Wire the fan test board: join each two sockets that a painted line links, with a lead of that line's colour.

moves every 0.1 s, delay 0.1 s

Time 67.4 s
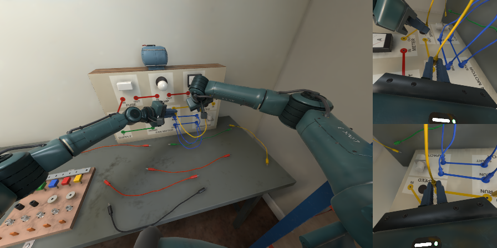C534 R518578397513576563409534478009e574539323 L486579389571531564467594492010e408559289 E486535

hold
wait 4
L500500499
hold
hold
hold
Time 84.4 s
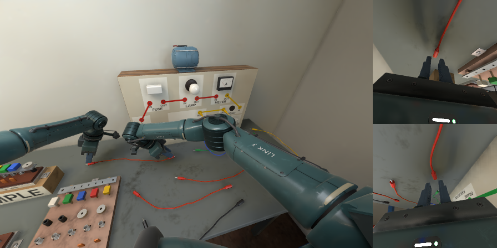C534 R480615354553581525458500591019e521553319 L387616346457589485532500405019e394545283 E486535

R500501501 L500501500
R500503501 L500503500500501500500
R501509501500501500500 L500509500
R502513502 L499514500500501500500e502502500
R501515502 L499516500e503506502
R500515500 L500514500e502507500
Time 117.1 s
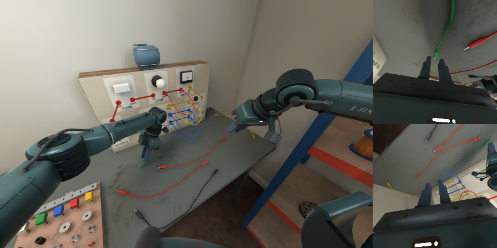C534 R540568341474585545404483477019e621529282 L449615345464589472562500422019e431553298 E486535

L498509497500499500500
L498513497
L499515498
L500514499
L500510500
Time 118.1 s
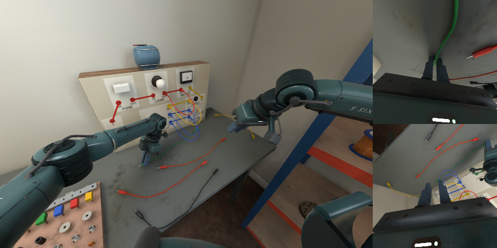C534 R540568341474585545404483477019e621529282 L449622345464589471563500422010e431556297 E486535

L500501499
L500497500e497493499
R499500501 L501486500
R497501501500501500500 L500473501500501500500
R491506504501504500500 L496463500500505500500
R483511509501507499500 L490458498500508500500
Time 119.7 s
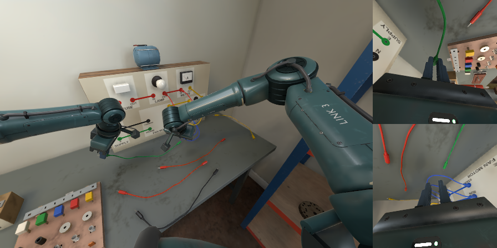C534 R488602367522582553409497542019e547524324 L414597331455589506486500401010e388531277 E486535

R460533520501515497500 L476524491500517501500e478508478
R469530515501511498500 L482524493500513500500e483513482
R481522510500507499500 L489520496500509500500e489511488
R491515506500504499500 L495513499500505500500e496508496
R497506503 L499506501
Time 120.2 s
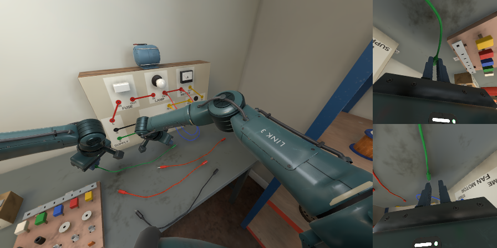C534 R477614373533581549417500556019e523540320 L407607329457589514468500405010e380536269 E486535

R499504501
L501501500
hold
hold
hold
R502500500500501500500
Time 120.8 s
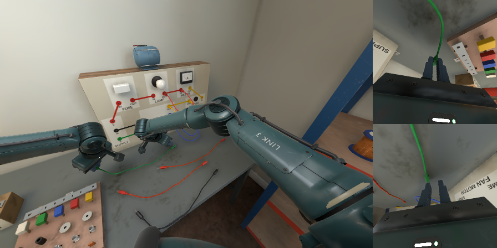C534 R477615373533581549417500555019e522541320 L407607329457589514469500405010e380537269 E486535

R503500500500503500500
R507501499500507500500
R510504498500510500500
R511508498500511500500
R509512498500509500500
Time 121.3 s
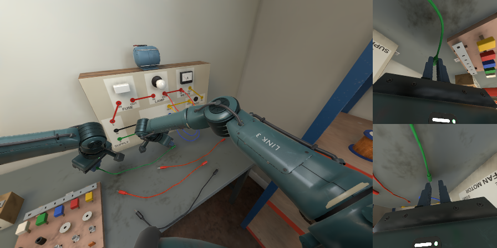C534 R480616373539581545425500566019e522542320 L407607329457589514469500405010e380537269 E486535

R505514499500505500500
R502514500500502500500
R500510500
R500505500500500500481
hold
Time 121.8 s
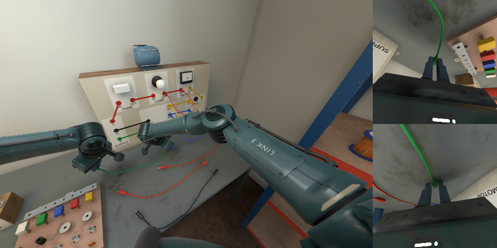C534 R482622373541581543428500570017e521546319 L407607329457589514469500405010e380537269 E486535

hold
hold
hold
R499500501
R499495500
R497485499
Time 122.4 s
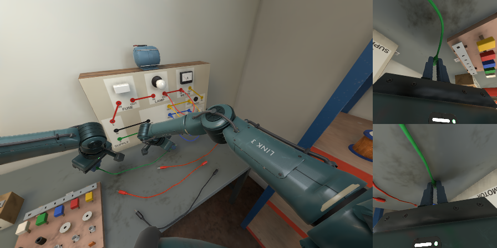C534 R482621372541581543428500569010e521546319 L407607329457589514469500405010e380537269 E486535

R496474498500498501500 L500498501500501500500
R494466499501495501500 L502495504502503499500
R492464500501490502500 L505491507504505499500
R488468500502484503500 L508487511506509498500
R486474501503478505500 L511485515508512497500
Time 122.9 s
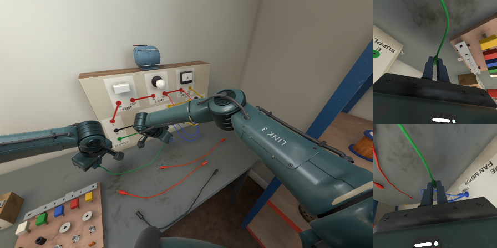C534 R478605372532581550419496558010e527534321 L409604332460589522461506408010e379536268 E486535

R484482502503474506500 L512487518510514495500
R483487503503472507500 L514489520510515494500
R483492504502471508500 L514493520510515494500
R483495504502471508500 L514496520510515493500
R483498503501471508500 L514499520509516492500e494504491
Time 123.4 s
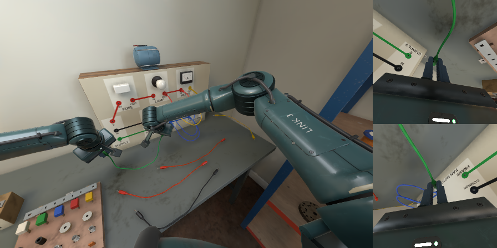C534 R469598374492580560402483510010e541527324 L416599342479586546440526424010e376536264 E486535

R482501503499471508500 L513502521509516492500e497504495
R481506505498471508500 L513506522508515492500
R481509507498472508500 L511509523508514492500
R481512509498475507500 L507512524507513492500
R482510511498480505500 L504512523505511493500
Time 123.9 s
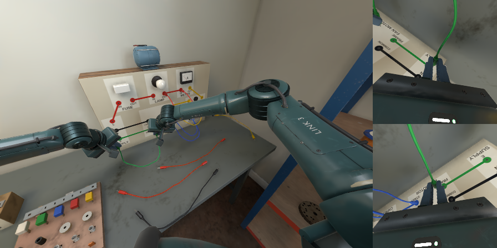C534 R459601377454577543413469462010e550534326 L422602354506580560428545448010e375541262 E486535

R486508511499487503500 L501509518503507496500
R490505509500492503500 L498505513502504498500
R494503505 L498502508
R497501503500498500500 L499500504
hold
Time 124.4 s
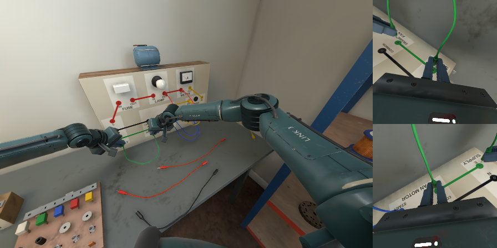C534 R454604381445576536420465451010e547542326 L422605360514577562426550455010e376543264 E486535

hold
L500500500
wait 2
L499500500
R500500501 L498500500
R499500503 L495500501
R498500505 L493500502
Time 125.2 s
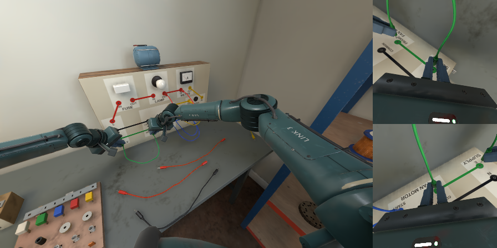C534 R454604382445576535420465451010e547542326 L421605360514577562426550455010e376543264 E486535

R496500507 L492500506500501499500
R494500509 L493500510
R493500511 L493500512500500500500
R493500512 L493500512
R493500513502501500500 L491500513501499501500e504497506
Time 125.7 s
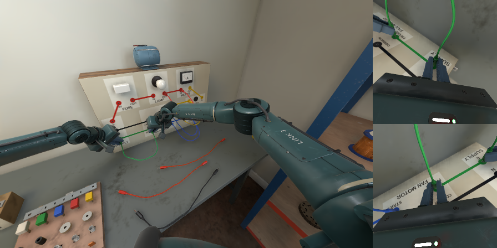C534 R451604386446576534420465451010e541545326 L418605365515578561426550455010e377544266 E486535

R492500515 L489499515502499501500
R492499516503502502500 L487499516503498502500
R492499518504502503500 L487499517504497502500
R492499517 L487499517
R492499517504502503500 L486499517
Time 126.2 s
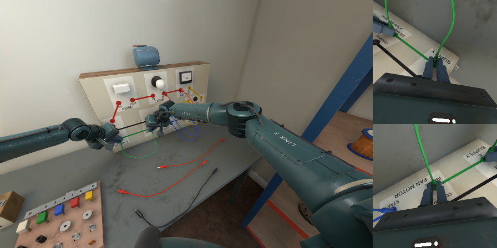C534 R450604389446577535420466451010e537547326 L416605368515578561425549455010e377543269 E486535

hold
L486499518
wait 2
R493499515 L487499516
R495499512503501503500 L490499512504497501500
R498500507502501502500 L494500507503498500500
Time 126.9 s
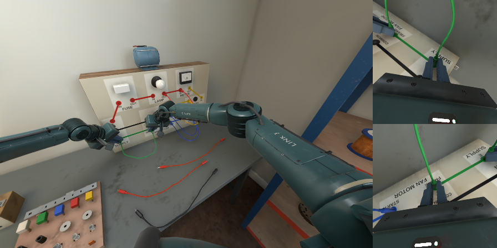C534 R450604388446576535420466451010e538546326 L417605367515578561425549455010e377543268 E486535

R500500502501501501500e505494501 L498500501502499500500
R501500500e505494501 L500500499
R501500499e503497501 L500500499
R501500499500500500500e501497500 L500500499
Re500497500
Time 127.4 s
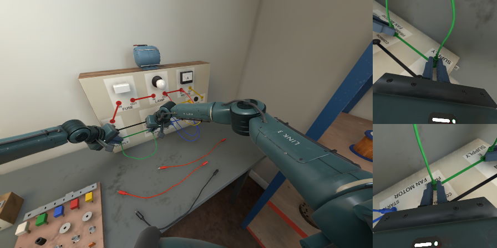C534 R451604387445576536420466451010e540544325 L417605365515577562426550455010e377543266 E486535

hold
hold
R500499500500500500500 L501500498
hold
L501500498499500500500
R501499499
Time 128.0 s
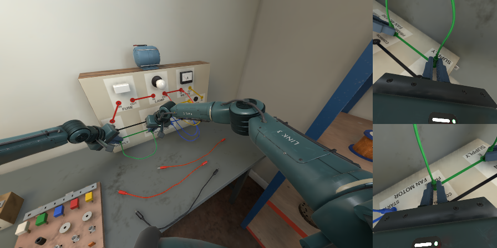C534 R451604387445576536420465451010e540544325 L417605366514577562426550455010e377543266 E486535

R500499500
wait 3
R500500500500500500510 L501500498500500500510
R500500500500500500509 L501500498500500500509
hold
hold
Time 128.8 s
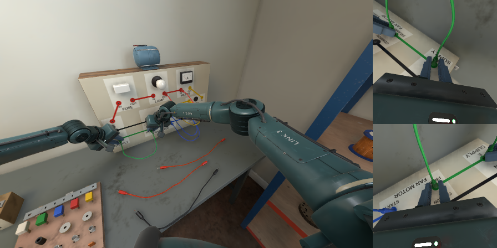C534 R451604387445576535420466451019e540545325 L417605365514577562426550455019e377543266 E486535

hold
R502500498 L501500498
R504499495 L503499496
R509496490 L505497489
R514492484 L507493481
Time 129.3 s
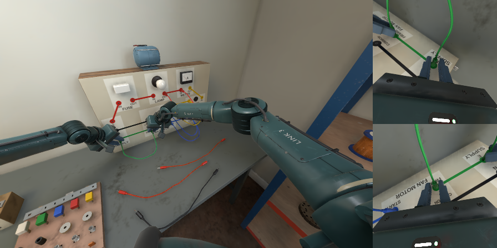C534 R453603384445576536420466451019e543543325 L419604362514577562426550455019e376543265 E486535

R517488482 L506489477
R516486484 L505486478
R516488488500502499500 L504489481499499501500
R516493490501505498500 L505494484498499502500
R523500487501510497500e517487498 L510500480497497503500
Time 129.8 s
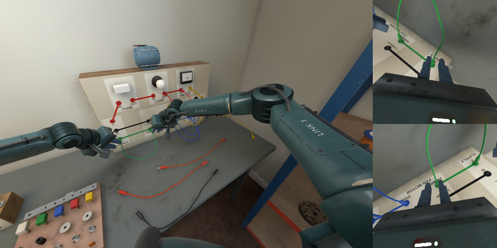C534 R462598377449576539417467455019e555533326 L422599351512578561426548453019e372540258 E486535

R533505480501517496500e523491497 L517504472496495505500e500495503
R543507474502523494500e525492497 L524507464495493507500e505495506
R550507470502526493500 L528508459494492509500e509497515
R554508468502528493500 L528509456493491509500e512499520
R556509467501529492500 L529509455492491509500e515499525
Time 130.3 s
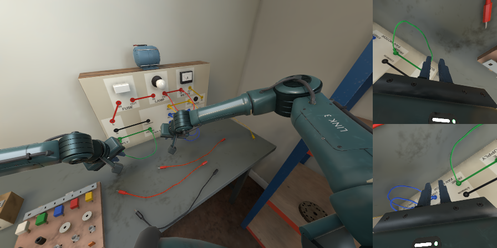C534 R484601363475579556403477489019e567529324 L433602333495584554427534441019e375538263 E486535

R555508467500530492500 L530509454492491508500e522498531
R556510467498530492500 L530510453491491508500
R556510467497530492500 L530510454491491508500
R557512465497530492500 L530511454491491508500
R554514467496528492500 L528513457491492508500e540512535
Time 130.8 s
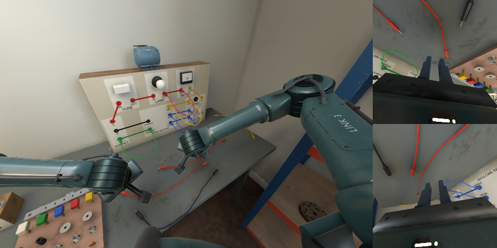C534 R516606343521580556411491546019e571529323 L451608306472588537435512425019e391542281 E486535

R548516471496525493500 L525515461492493507500e541513530
R539517477496521494500 L520516469493494505500e534517521
R527516483497515496500 L514515479495495503500
R514512491498508498500 L508512488
R506509495 L503508495499499500500
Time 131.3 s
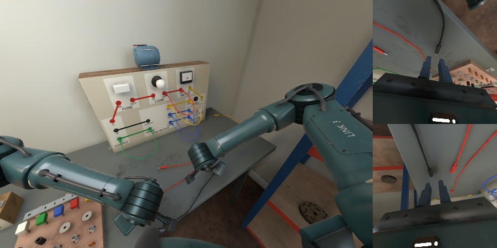C534 R531614334540581543427500568019e575534322 L459615293463589527441501419019e406549291 E486535

R502504499 L501504499
L500502500
R500500500500501500500
hold
hold
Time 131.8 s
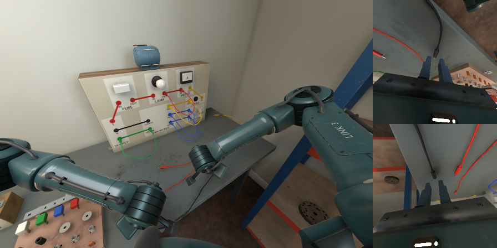C534 R531614334540581543428500569019e575535322 L459616293464589527441501419019e407550291 E486535

R500501500
R500502500 L500501500
R500504501 L500504501
R501508502 L499509501
R501513502500501500500 L500513501499500501500
R500515501 L500514501
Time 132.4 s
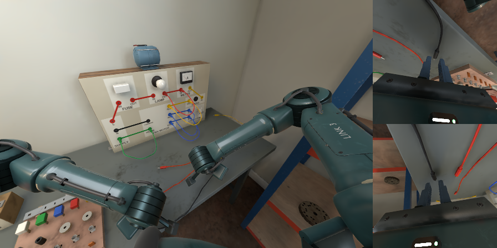C534 R532617334541581543428500569019e574537323 L459618293463589527442500419019e407552291 E486535

R500515500 L500514500500500500500
R500510500 L500510500
R500505501500500500481 L500506500500499500481
R500503500
hold
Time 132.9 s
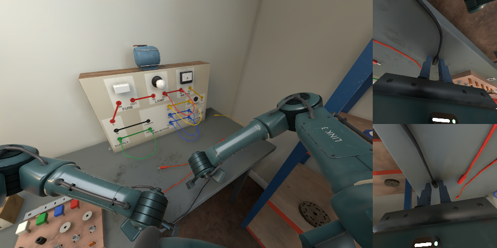C534 R532622334542581542429500570015e573540324 L459622294462589526442500419015e408554291 E486535

hold
R499502502
R498500502 L500502501
R498496501 L500498501
R497485500 L501488502500501499500e498489501
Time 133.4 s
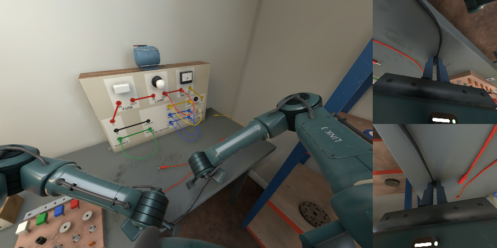C534 R531622334541581542428500570009e573540323 L459622294462589526442499418010e408554291 E486535

R495474500500498500500 L501476504501501499500
R487469504501495501500 L498468510502502499500
R478469509502490502500 L494468517503503498500
R467474517502484503500e490480500 L487474527505505496500
R457480523503478504500 L481480535507506494500
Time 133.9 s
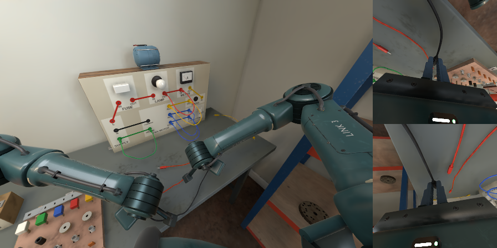C534 R524608337534581548421497561009e571530323 L458609299466589530439504421010e401543288 E486535

R449485529504474506500 L476484542508507493500e463483473
R445487531503472508500 L474486545509509493500e461487468
R444487532502471508500 L472487547509509492500e465491466
R444487532502470508500 L472488546509509492500
R444486533501470509500 L473486546509509492500
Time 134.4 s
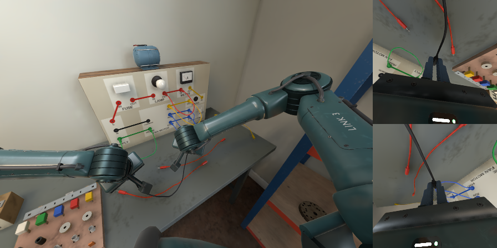C534 R497600353498580560403485517009e567527323 L444601322484587547430523432010e382538272 E486535

R444488533500470509500 L473487546508509491500
R443488534499471508500 L472487547507509491500e484499477
R443489534498471507500 L471488548507508491500
R448489534498474507500 L473489545507507492500
R456491532498479507500 L476492540505506493500
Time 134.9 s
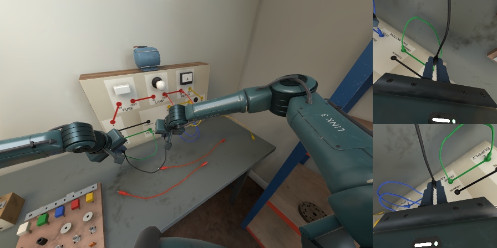C534 R467595371458578546410472466009e558531325 L429596348505581559426543448010e374540261 E486535

R467493525499486505500 L482493531504505495500
R479497517499492503500 L488496521
R490499510 L494499511501501499500
R497500505 L498500505
R499500502500500500500
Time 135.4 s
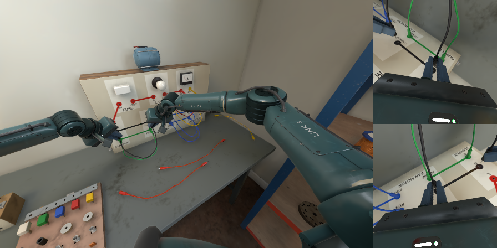C534 R454592381446576536420466451009e549537326 L422594360514577562426550455010e375541262 E486535

hold
R500501500
hold
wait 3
R500500501 L498499500
R500500503500501500500 L496499501
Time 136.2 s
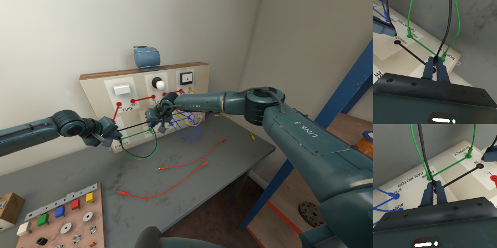C534 R454592381446576536420466451009e549537326 L422593360514577562426550455010e375541262 E486535

R498500505 L494498504
R496500507 L494499507
R494500508 L493500510
R493500510 L493500511
R493500511500501500500 L492500512
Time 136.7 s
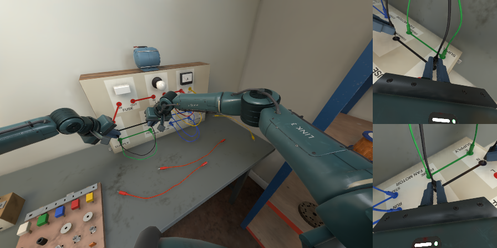C534 R452592385446576536419466452009e544539326 L418593364514577562426550454010e376541264 E486535

R493501514 L491500513501499501500
R493501514502501501500 L490500514503498501500
R493501515503501502500 L489500515504498502500
R493501517 L488499516504498502500
R494501515503502502500 L488499515
